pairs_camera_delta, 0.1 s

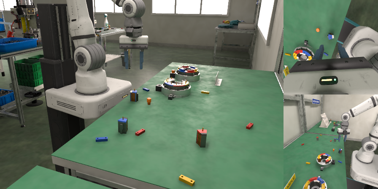R -32 -118 991, -1 94 35, -100 -2 4, 47. Base. Camera 389, 1 -94 -35

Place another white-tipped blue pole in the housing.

position x=+0 y=+5 z=+2 rotation rx=+0.0 ry=+0.0 rz=+0.1 | base forward=+0 left=+0 turn_left=+0.0
